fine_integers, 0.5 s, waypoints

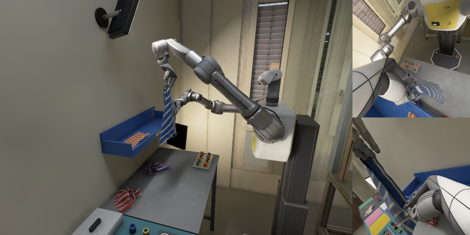R 626 13 511, -31 83 -46, 93 37 5, 0, tips 17 43 135, 26 52 135, 6 52 136, -11 52 132. L 644 92 675, 19 29 -94, 53 77 35, 0, tips 18 -45 135, 26 -56 136, 7 -53 136, -11 -52 132. Base. Camera 216 1178 831, 31 -91 -28, -95 -32 -1
62554,1278,51053,-11741,-17900,-7762,0,1722,4320,13534,2573,5209,13505,569,5225,13586,-1139,5173,13174,64414,9235,67491,8844,28635,5232,0,1765,-4543,13454,2623,-5583,13588,651,-5304,13642,-1121,-5156,13162,0,0,0

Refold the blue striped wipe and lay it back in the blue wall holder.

62081,-1763,52371,-12806,-19143,-7557,0,2015,6783,12542,2123,3938,12947,550,4438,13161,-1140,5249,13168,63863,8408,67346,4085,30757,3182,0,2008,-6828,12519,2228,-4264,13038,565,-4504,13243,-1122,-5177,13145,13,0,0
